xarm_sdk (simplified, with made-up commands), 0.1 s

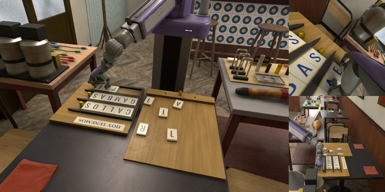R 492 -266 22, -1 16 -99, 7 -99 -16, 20, tips 17 20 106, 17 78 106, 7 33 76, -8 29 69, -17 31 61. Base. Camera 1223 161 545, -80 -21 -57, -28 96 3
arm.set_servo_cartesian([492.3, -266.0, 22.4, -171.0, -0.1, 4.0])
arm.set_gripper_position(185)
arm.move_thumb(16.6, 19.9, 105.8)
arm.move_index(16.6, 77.5, 105.7)
arm.move_middle(6.7, 32.9, 75.8)
arm.move_ring(-7.7, 29.2, 69.4)
arm.move_little(-16.9, 30.9, 61.3)
base.move(0.0, 0.0, 0.0)

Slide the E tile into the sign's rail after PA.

arm.set_servo_cartesian([490.5, -246.5, 23.0, -170.7, -0.1, 4.1])
arm.set_gripper_position(184)
arm.move_thumb(16.5, 19.8, 105.8)
arm.move_index(16.7, 77.1, 105.7)
arm.move_middle(6.7, 32.9, 75.6)
arm.move_ring(-7.7, 29.1, 68.1)
arm.move_little(-16.4, 31.0, 61.8)
base.move(0.0, -0.2, 0.0)
